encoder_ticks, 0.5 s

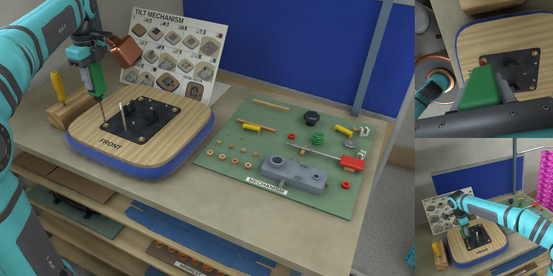R joints 15 -8 102 0 86 114, 554 -134 221, 0 0 -100, 77 -63 0, 42. Base. Camera -415 -235 739, 76 -18 -63, -25 -97 -1
2221,1953,3207,2047,3031,3347,42,0,0,2048

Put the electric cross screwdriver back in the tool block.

2219,1956,3190,2047,3045,3348,32,0,0,2048
